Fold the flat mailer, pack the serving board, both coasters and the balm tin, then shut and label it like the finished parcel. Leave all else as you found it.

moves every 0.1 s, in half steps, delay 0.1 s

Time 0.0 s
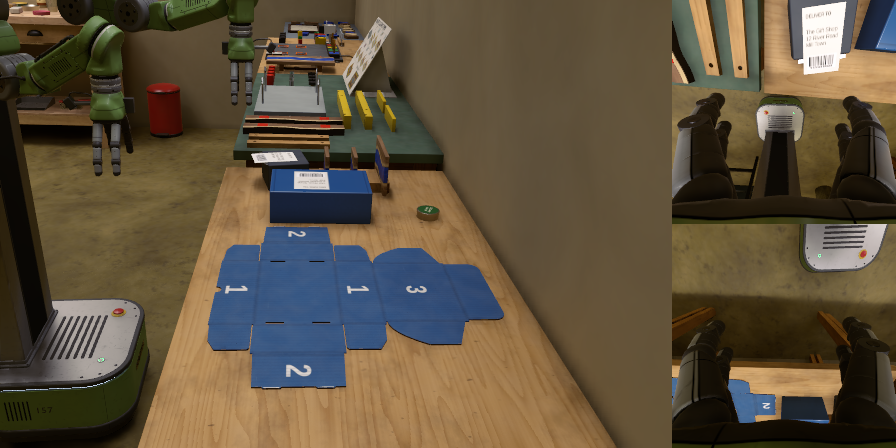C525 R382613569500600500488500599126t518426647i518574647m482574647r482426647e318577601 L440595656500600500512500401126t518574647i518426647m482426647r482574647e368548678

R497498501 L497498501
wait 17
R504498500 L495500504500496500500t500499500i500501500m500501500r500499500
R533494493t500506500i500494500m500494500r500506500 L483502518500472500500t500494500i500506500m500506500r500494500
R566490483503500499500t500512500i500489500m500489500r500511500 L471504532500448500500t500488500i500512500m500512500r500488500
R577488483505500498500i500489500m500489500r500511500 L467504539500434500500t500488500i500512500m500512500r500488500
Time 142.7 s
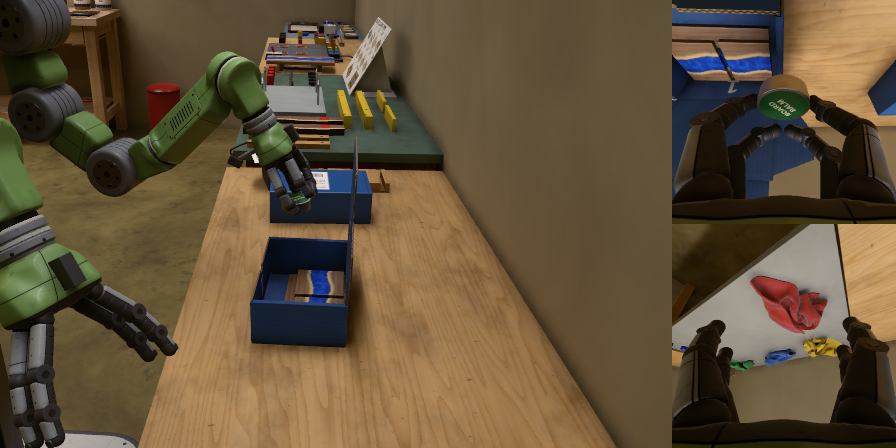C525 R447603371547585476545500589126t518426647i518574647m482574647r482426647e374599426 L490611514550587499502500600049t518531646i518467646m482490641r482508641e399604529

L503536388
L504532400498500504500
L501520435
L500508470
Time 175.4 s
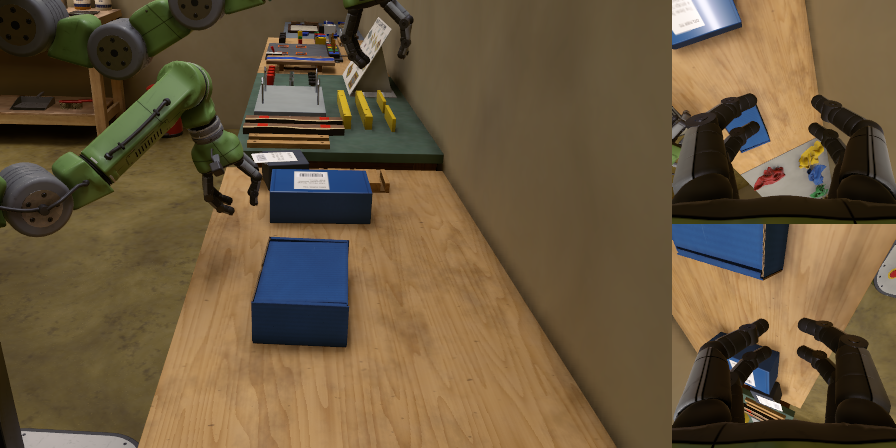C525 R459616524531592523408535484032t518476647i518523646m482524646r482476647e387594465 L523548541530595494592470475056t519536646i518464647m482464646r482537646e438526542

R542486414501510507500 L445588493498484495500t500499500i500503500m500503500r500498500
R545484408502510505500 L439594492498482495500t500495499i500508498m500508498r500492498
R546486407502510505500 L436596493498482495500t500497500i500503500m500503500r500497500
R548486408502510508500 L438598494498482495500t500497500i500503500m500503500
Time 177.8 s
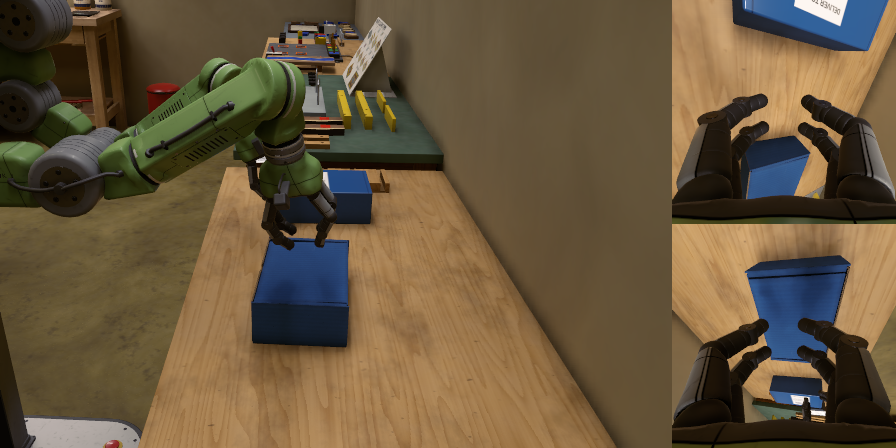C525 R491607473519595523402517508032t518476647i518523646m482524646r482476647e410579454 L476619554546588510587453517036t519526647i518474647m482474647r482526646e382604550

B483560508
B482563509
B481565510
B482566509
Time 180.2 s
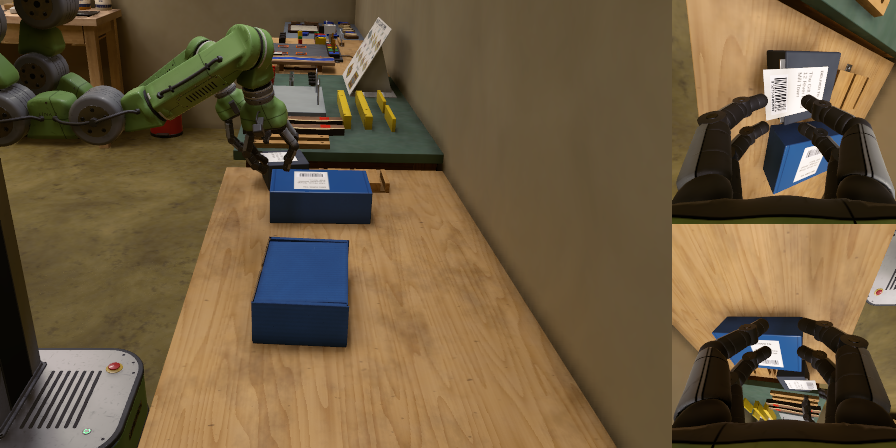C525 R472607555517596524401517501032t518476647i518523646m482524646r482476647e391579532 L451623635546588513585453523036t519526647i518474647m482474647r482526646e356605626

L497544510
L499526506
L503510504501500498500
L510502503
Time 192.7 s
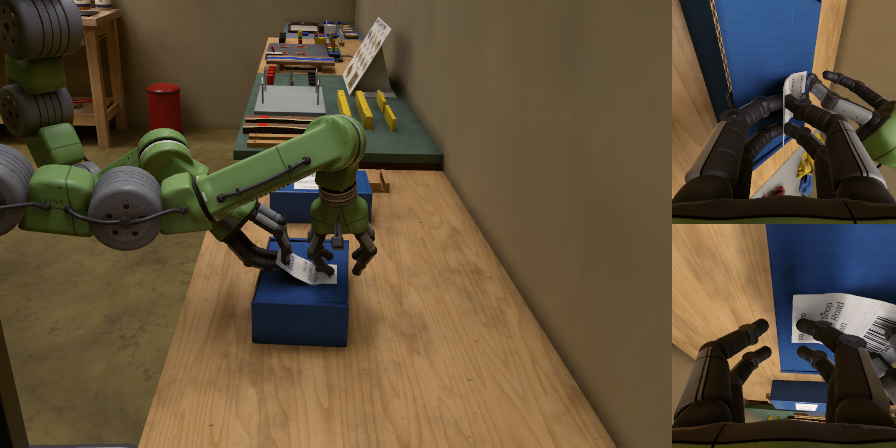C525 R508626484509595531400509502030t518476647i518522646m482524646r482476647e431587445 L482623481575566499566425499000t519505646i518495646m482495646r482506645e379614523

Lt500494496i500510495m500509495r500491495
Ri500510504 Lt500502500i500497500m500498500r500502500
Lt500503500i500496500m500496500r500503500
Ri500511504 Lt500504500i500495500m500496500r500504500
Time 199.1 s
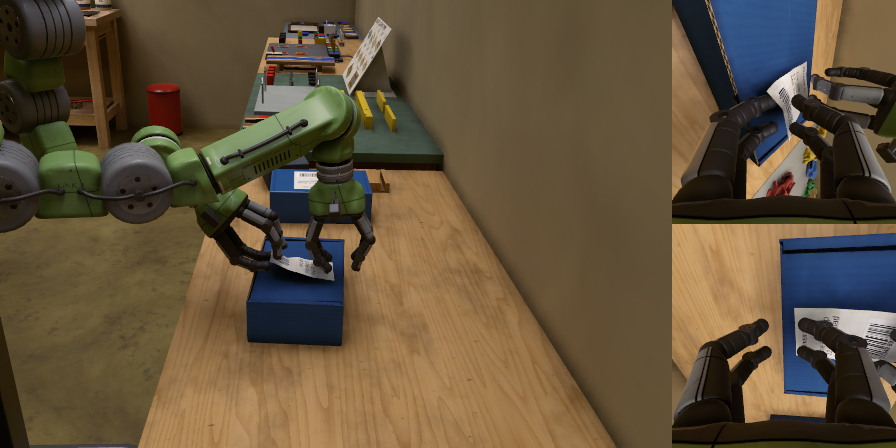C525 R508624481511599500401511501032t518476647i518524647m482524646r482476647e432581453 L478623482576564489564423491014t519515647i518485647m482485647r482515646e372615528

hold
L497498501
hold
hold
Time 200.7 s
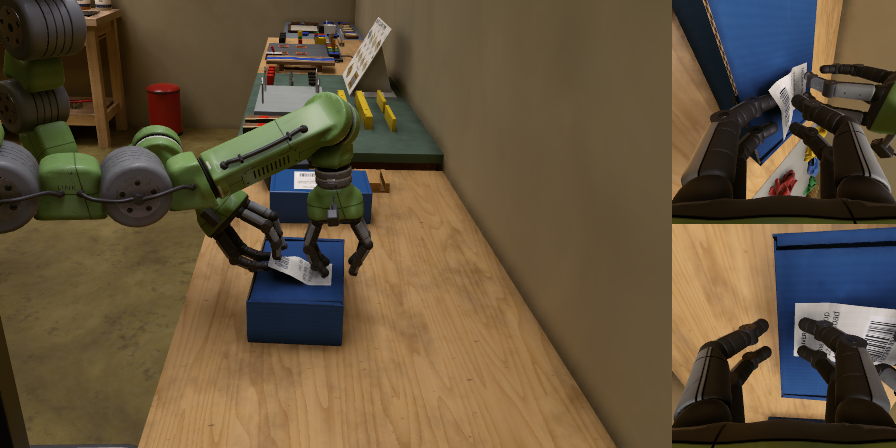C525 R506626482509600500400509501033t518476647i518524647m482524647r482476647e431582453 L477623482576564488564424490014t519515647i518485647m482485647r482515646e372615528

R484500505
R487500507
R491500504
R493504501
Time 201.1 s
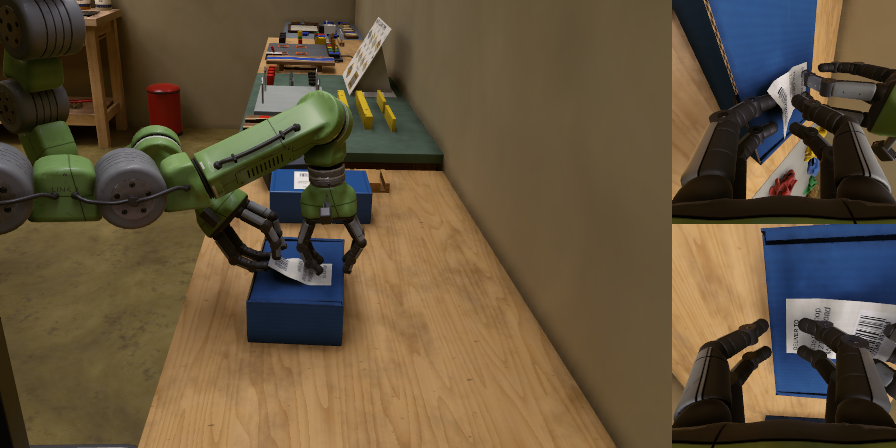C525 R504626483510600500400510501032t518476647i518524646m482524647r482476647e429583453 L477623482576564488564423490015t519515647i518485647m482485647r482515646e372615528

R496508500
R498512499
R498518499
R498524499 Li500501499
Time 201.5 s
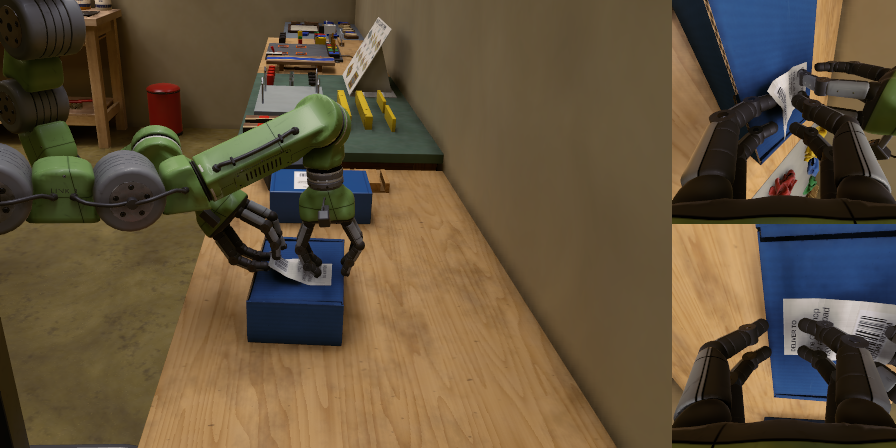C525 R503628483510600500400510501032t518476647i518524646m482524646r482476647e429584453 L477623482576564488564423490015t519515647i518485647m482485647r482515646e372615528

R498528499i500500501
hold
L501500503500500500500
R501526498i500502503
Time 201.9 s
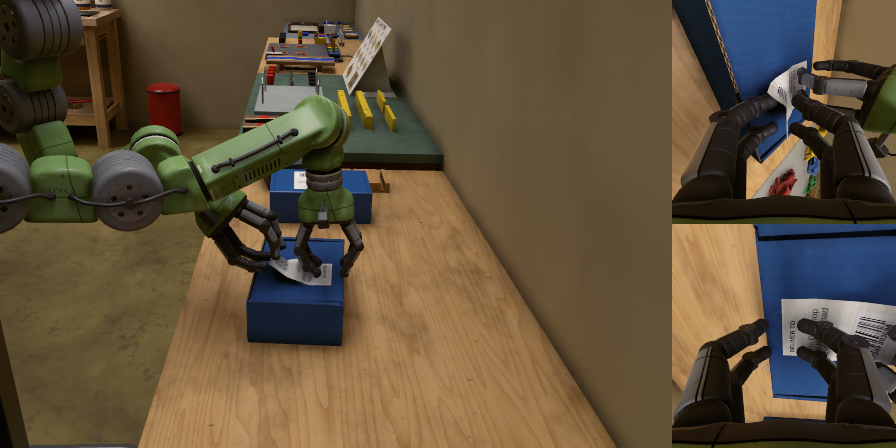C525 R503628483509600501400509501031t518476647i518523645m482523645r482476647e429584453 L477623482576564488563423490014t519515647i518485646m482485647r482515646e372615528

Rm500502503 Li500499501
Ri500503503
hold
Ri500503503m500503503 L497502501500498504500
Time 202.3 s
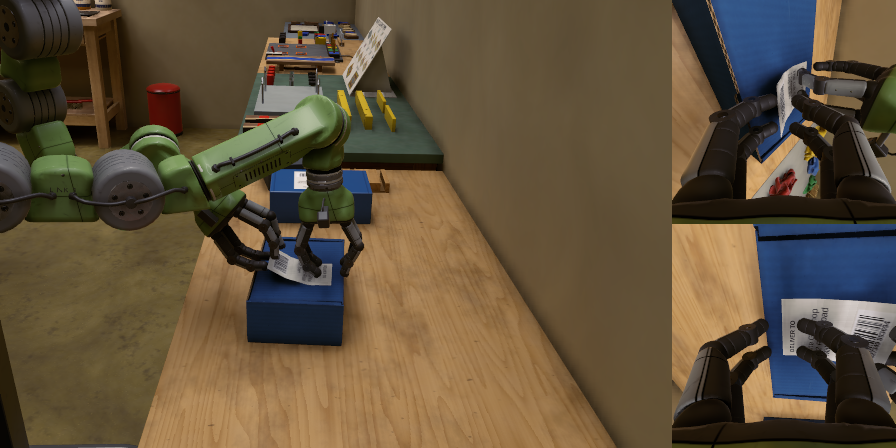C525 R503628483509600501400509501031t518476647i518523646m482523646r482476647e429584453 L477623482576564488563423490015t519515647i518485647m482485647r482515646e372615528

Ri500504504 L486500504501494510500
L479500505502490513500
Ri500504503m500503502 L479500505501490514500
L485500503501492512500
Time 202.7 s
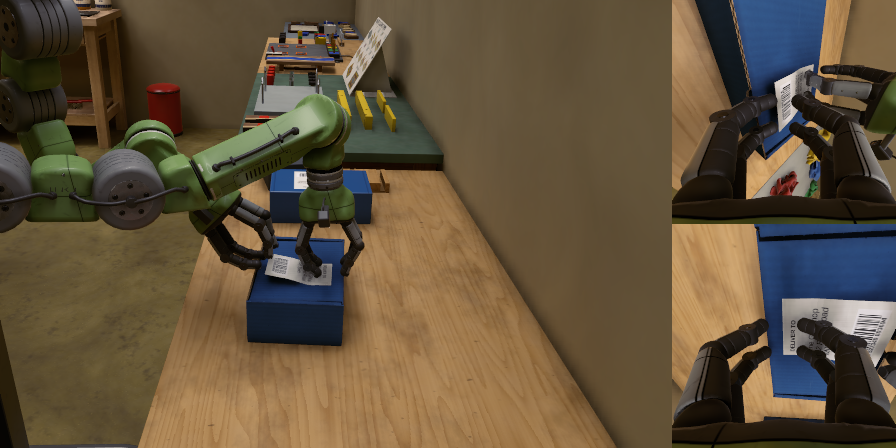C525 R503628483509600500400509501031t518476647i518523647m482523647r482476647e429584453 L473623483572569492568427493015t519515647i518484647m482485647r482515646e372614528

Ri500505503m500504502 L495502502501496507500
L502502501
hold
hold
Ri500506503m500504502
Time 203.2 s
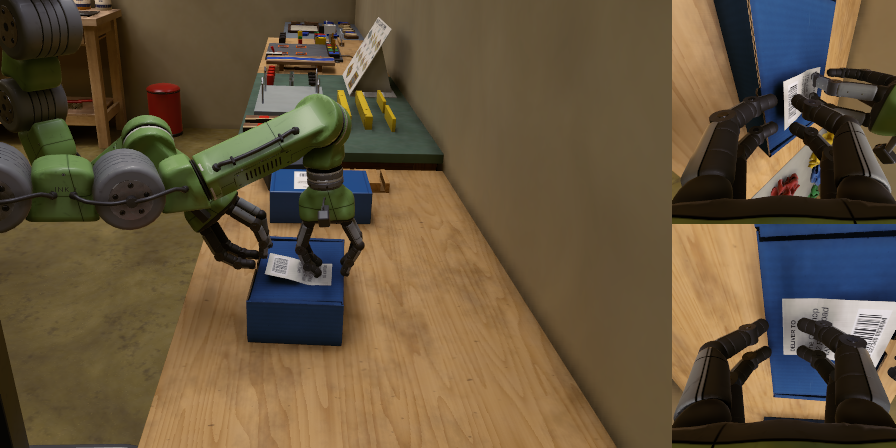C525 R503628483509600500400509501031t518476647i518523647m482523647r482476647e430584453 L471623483569572494572430494015t519515647i518484647m482485647r482515646e373614527

Ri500506502
Rm500505502 L504502500
L506502501
hold
Ri500506503 L504502502
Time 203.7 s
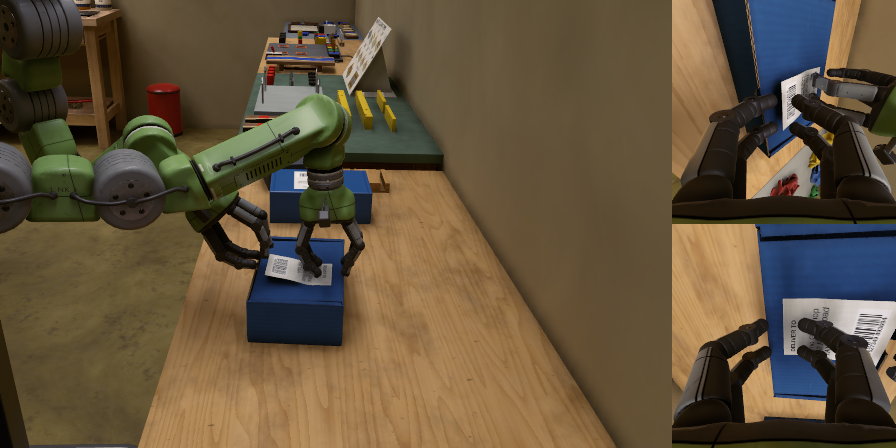C525 R503628483509600501400509501032t518476647i518524646m482524647r482476647e430584453 L472623483569572494572430494015t519515647i518484647m482485647r482515646e374614527

hold
hold
R498526499499502497500 L492498544501496512500t500504500i500496500m500496500r500504500
R496524498498500495500 L481494585501492523500
R496520498498500495500i500507502m500504501 L478490604502492530500i500497500m500496500
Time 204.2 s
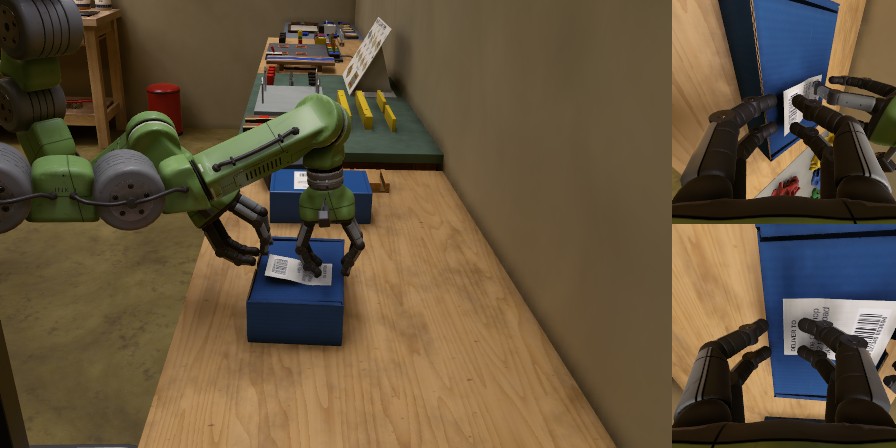C525 R503628483510600500401510501032t518476647i518524647m482524647r482476647e429584453 L470623489566575496575434496018t519517647i518483647m482484647r482516646e373613527

R496518498500500496500 L480490600502492530500
R498516499500500496500 L495492586499494527500
R498514499500500496500 L513496568496498525500
R496514498500500496500 L538498559492502527500
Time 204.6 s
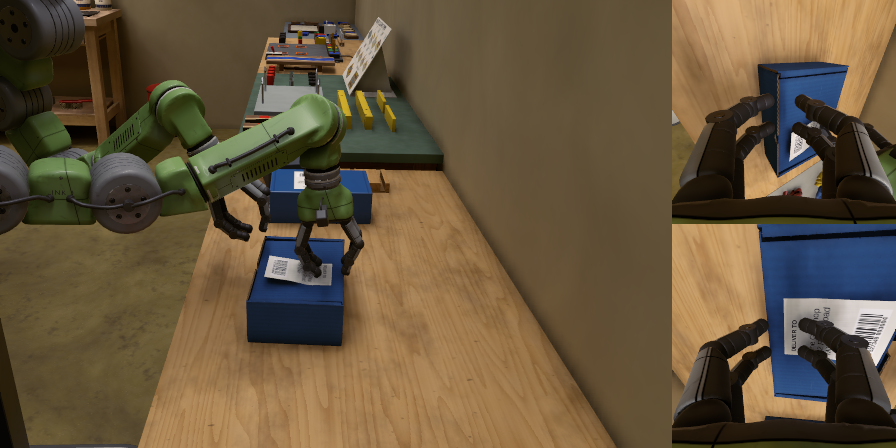C525 R503627483513599500401513500033t518476647i518524647m482525647r482476647e428585453 L467621508550587497587450499022t519519647i518481647m482481647r482519647e373609528

R496512498500502496500 L555498557488504530500
R496510498500502496500 L567498557486504534500
R496508498500500496500i500506502 L572500552485506533500
R496508498500500496500 L579504538483506532500
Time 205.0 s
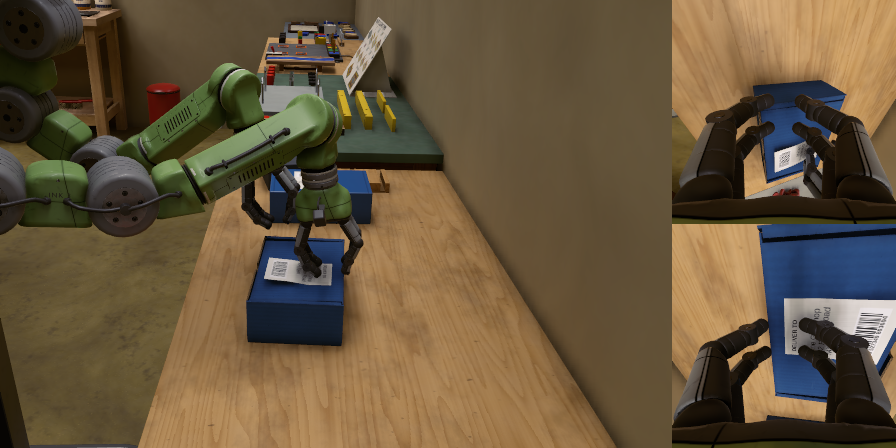C525 R503627483516599500401516501033t518476647i518525647m482525647r482476647e426586453 L479622520529595488596471500022t519519647i518481647m482481647r482519647e391602528

R496508498500500496500i500505502m500502501 L582514521481504531500
R496506498501500494500 L586520505481502531500
R496506500499500493500m500501501 L582524495482502529500
L554516493489500517500
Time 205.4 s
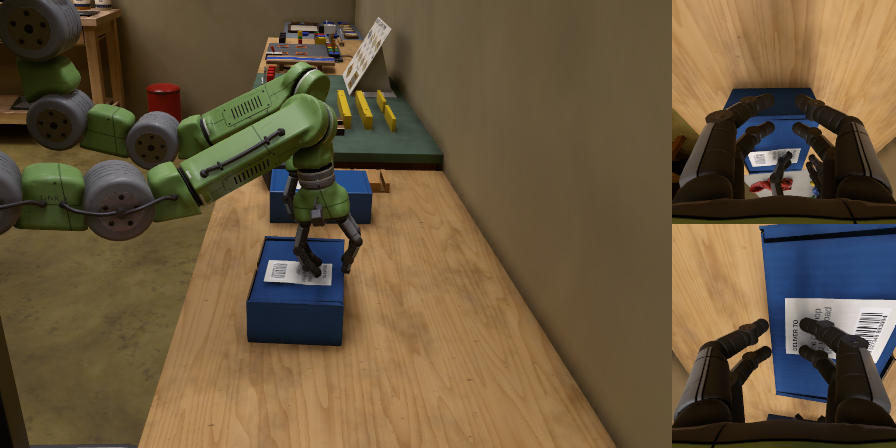C525 R503627483519598500402519501034t518476647i518525647m482526647r482476647e425588452 L496625523505596473600494500022t519519647i518481647m482481647r482519647e416590533

R496508498 L521508495495500504500
Ri500503501m500499500 L500506496
L499504497500500500500
Ri500503501
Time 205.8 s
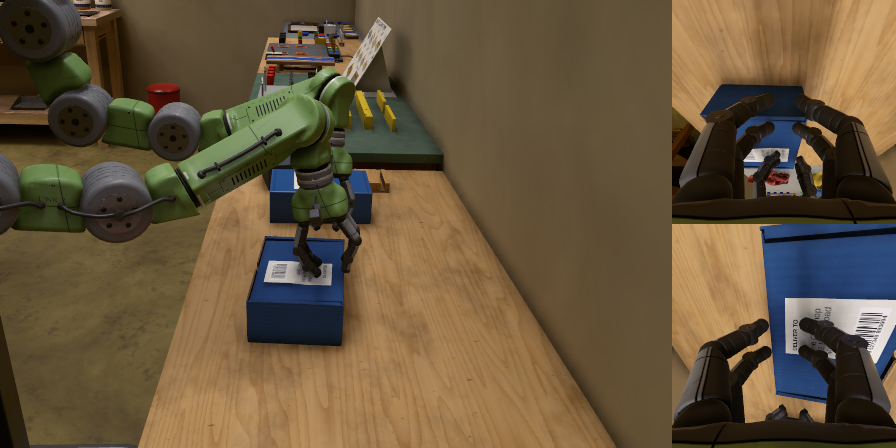C525 R503627483520598500402520501033t518476647i518525647m482525647r482476647e424588452 L500626523500595469600499499022t519519647i518481647m482481647r482519647e426586534

Ri500503501 L501502498
L501504498
Rm500499500 L502506496
R496508498501500498500 L500514496
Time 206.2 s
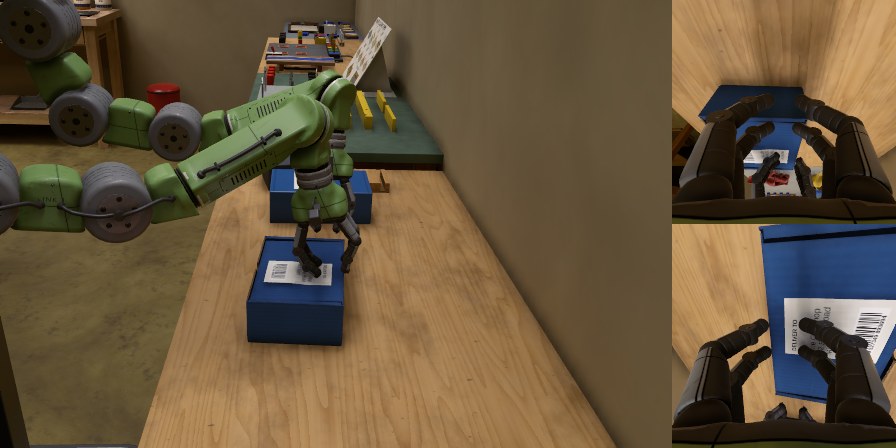C525 R503627483520598500402520501033t518476647i518525647m482525647r482476647e424588452 L501627523500595470600500499022t519519647i518481647m482481647r482519647e426586534

R497510496i500503500 L501522494
R497510496499500497500 L500520496
R499510497499500497500 L499512497
R499510497
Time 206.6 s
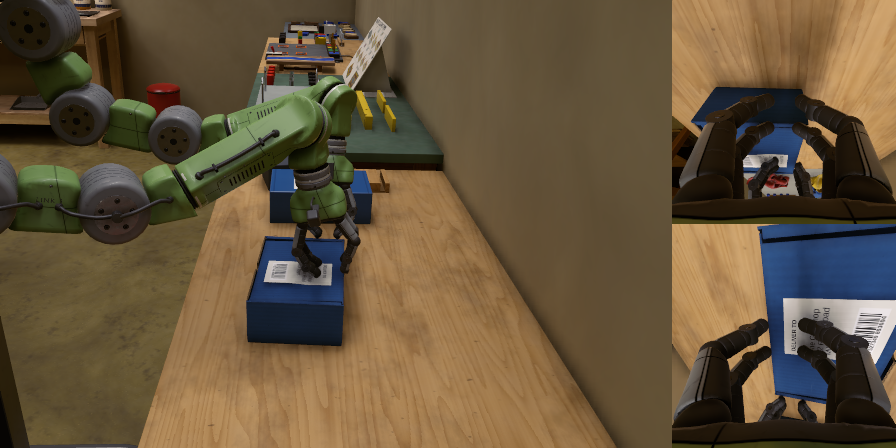C525 R503627483521598500402521501032t518476647i518524646m482524646r482476647e423589452 L501630522500595469600500499022t519519647i518481647m482481646r482519646e427587534

R496510495 L499512497
R475510491
R450510487 Lr500501501
R432510491i500505502 L496512498m500501501
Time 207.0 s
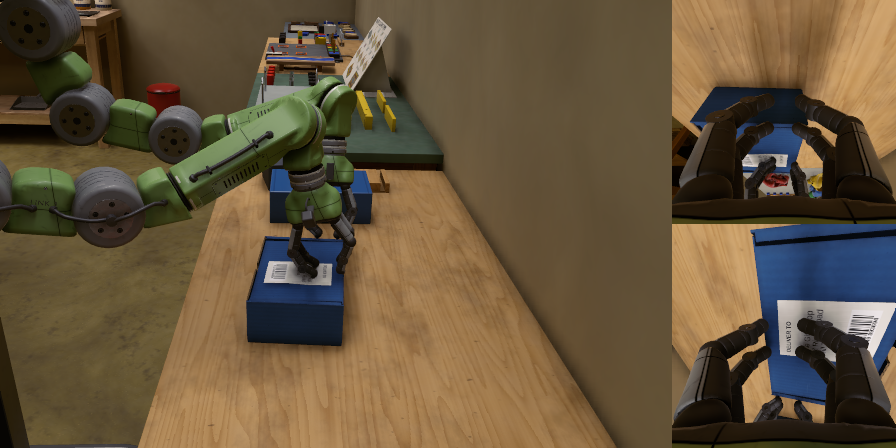C525 R500627483522598500402522501031t518476647i518522646m482521646r482476647e421590451 L502630522500595469600500499022t519519647i518481647m482480646r482518646e427588534

R428508495i500506502m500504501 L496512498502498501500
R430508499m500506502 L496512498r500502501
R439508499i500507503 L496512498502500501500m500502501
R460508499i500507502m500506501
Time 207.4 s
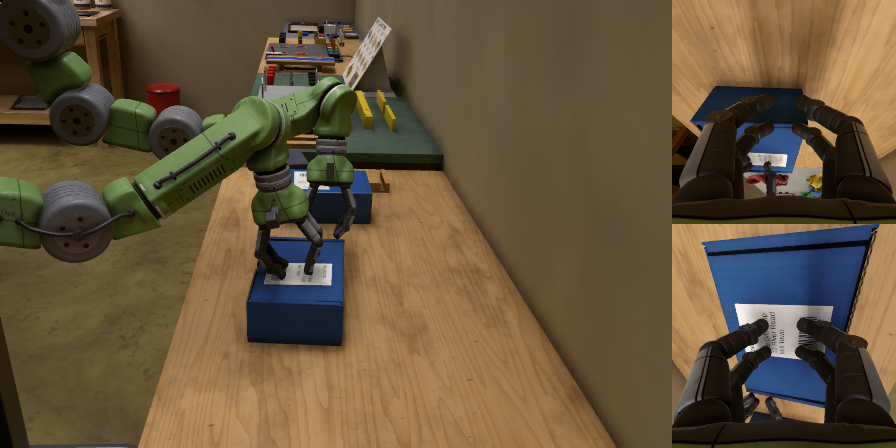C525 R486628482523597500403523501031t518476647i518523646m482522646r482476647e410595448 L501630522500595468600500500022t519519647i518481647m482480646r482518646e427588534

R478508499i500508502 Lm500501502r500502502
Ri500508502m500506501
Rm500506501
Ri500509502 Lm500501501
Lr500503501
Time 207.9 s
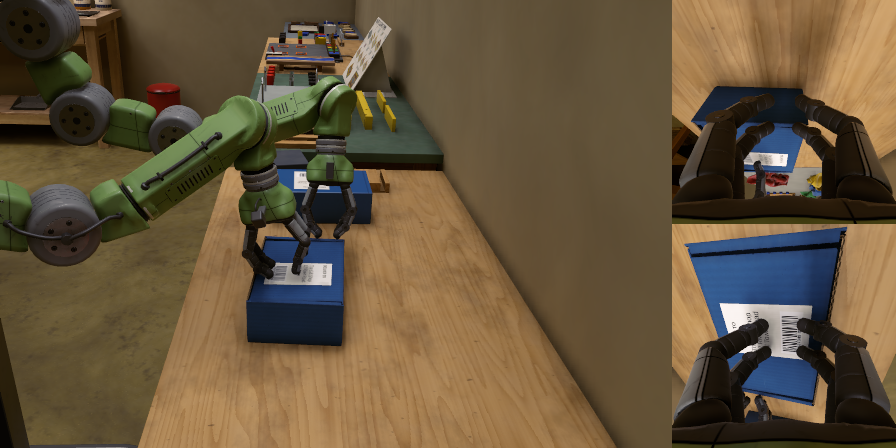C525 R482628482522597500403522501031t518476647i518522646m482523646r482476647e406596447 L501630522500595468600500499022t519519647i518481647m482481647r482518647e427587534

R496502498500500500500 L497510496
R495478493501500498500 L497488501
R493452487500500496500t500498500i500511502m500507501r500497500 L496462507504500497500t500502500i500498500m500499501r500506501
R490436472499502493500t500492500i500509500m500507500r500492500 L489444517505500491500t500508500i500492500m500492500r500510500
R483438459500502491500t500487500i500508499m500510500r500486500 L474442527505500487500t500513500i500487500m500486499r500512499
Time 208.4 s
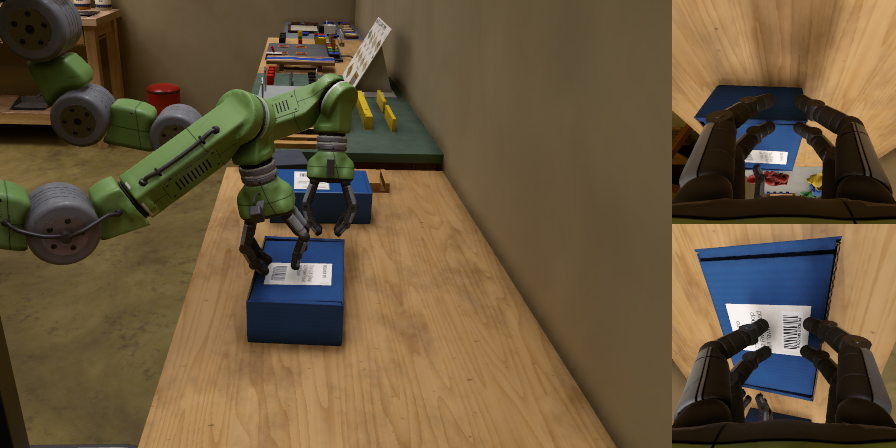C525 R482623481523597500403523501039t518475647i518531648m482528647r482476647e406594446 L501627523500595469600500499023t519520647i518481647m482481648r482521648e427586534

R478434445499500488500t500486500i500508499m500511500r500485500 L462442536505500482500t500516500i500483500m500482499r500515499
R475432437500500487500i500506499 L459440542505500478500t500515500i500484500m500483499r500514499
R476434435499500488500 L459442542506500476500
R480440439497500489500i500501499m500502499 L466450538507500479500
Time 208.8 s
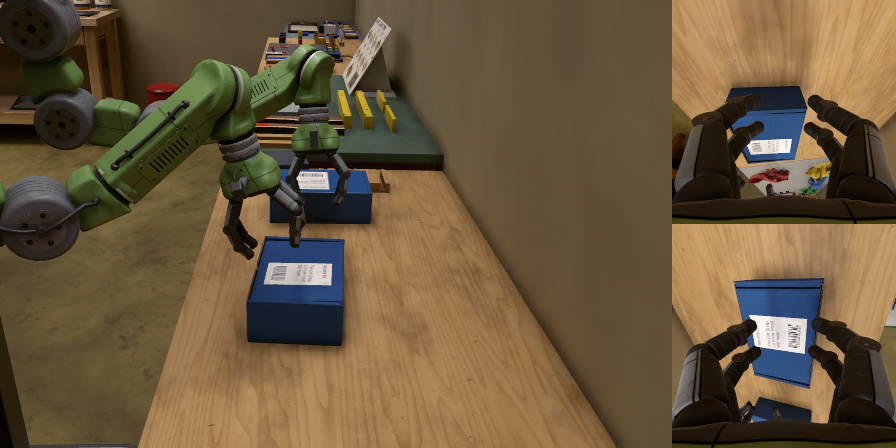C525 R479611472530595500405530501060t518462647i518539647m482538647r482463647e400591441 L497616529510595472599489500050t519534647i518468647m482467647r482534647e418586536

R488460459498500492500 L477466526505500487500
R495482479 L489484512
hold
L499500502
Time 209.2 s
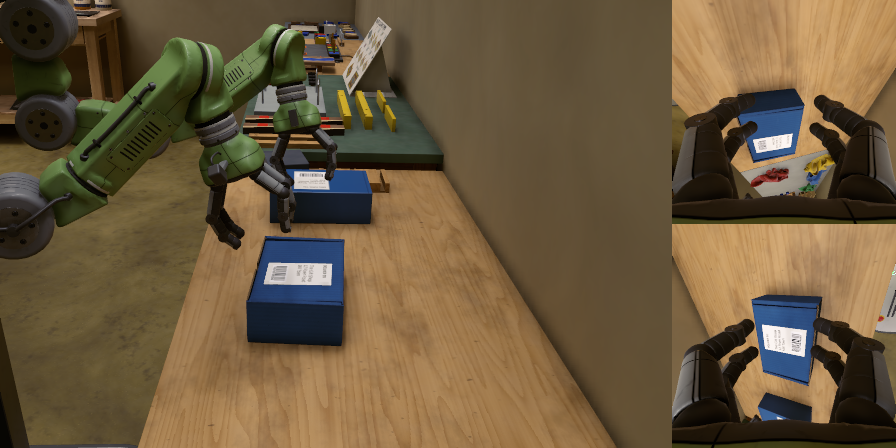C525 R476601461537593500407537501065t518460647i518541647m482541646r482459647e395588438 L491607535523594476597476499065t519541647i518460647m482459646r482541647e411586537

hold
R496498500
hold
hold
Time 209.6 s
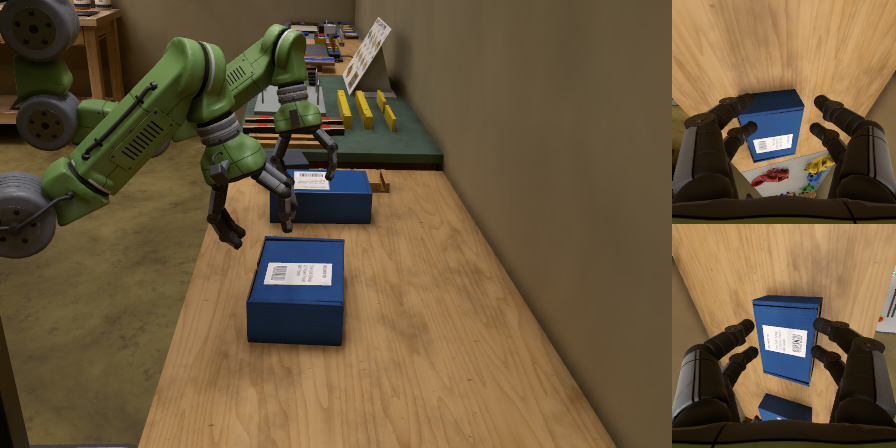C525 R476601461537593499407537501065t518460647i518541646m482541646r482459647e395588438 L491607536523594476597477499065t519541647i518460647m482459646r482541647e411586537

L496498498
L495498497
hold
R496498498
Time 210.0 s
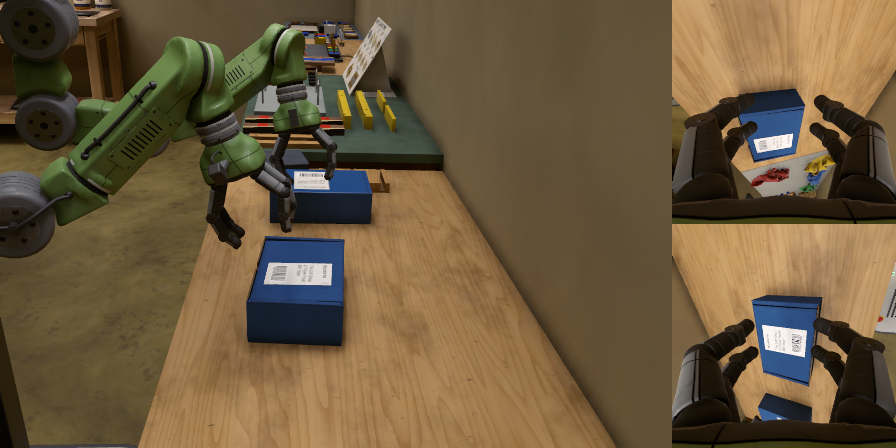C525 R476601461537593499407537501065t518460647i518541646m482541646r482459647e395588438 L490607536523594476597477499065t519541647i518460647m482459646r482541647e411586537

L496498500
hold
R498500499
hold
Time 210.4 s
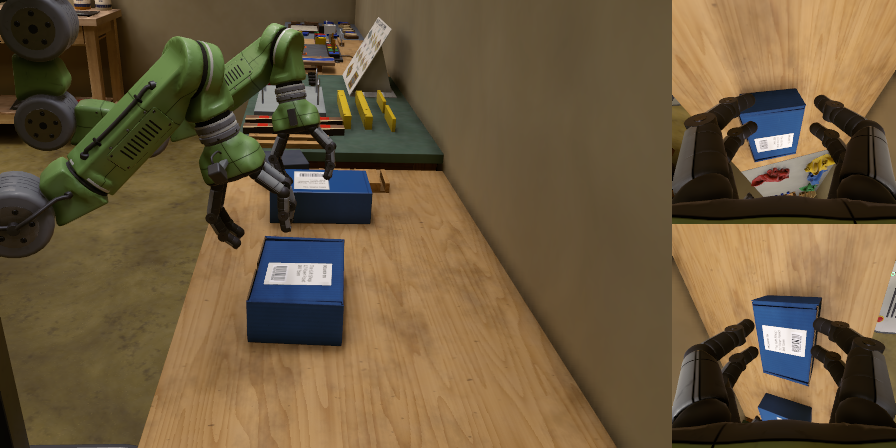C525 R476601461537593499407537501065t518460647i518541646m482541646r482459647e395588438 L490607536523594476597476499065t519541647i518460647m482459646r482541647e410586537

hold
hold
L498498499
hold
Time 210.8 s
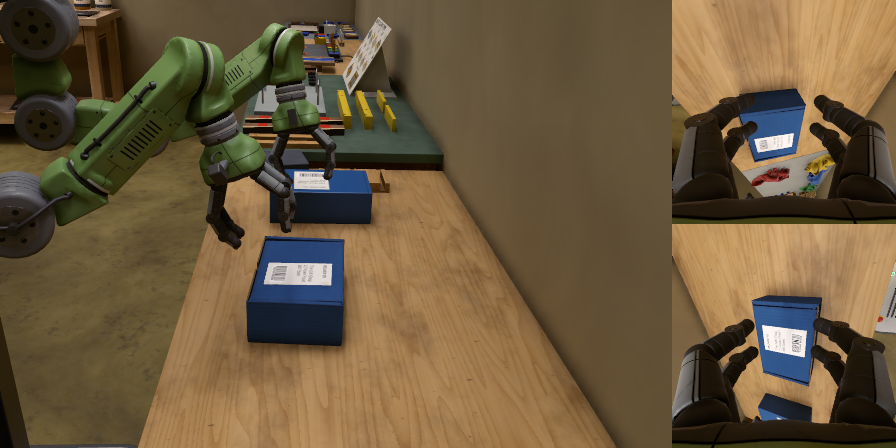C525 R476601461537593499407537501065t518460647i518541646m482541646r482459647e395588438 L490607536522594476597477499065t519541647i518460647m482459646r482541647e410586537

hold
hold
hold
hold
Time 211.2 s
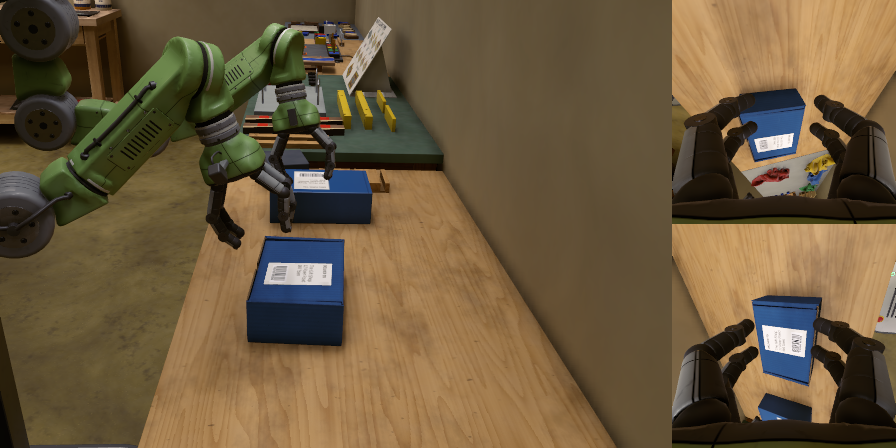C525 R476601461537593499407537501065t518460647i518541646m482541646r482459647e395588438 L490607536522594476597477499065t519541647i518460647m482459646r482541647e410586537

done
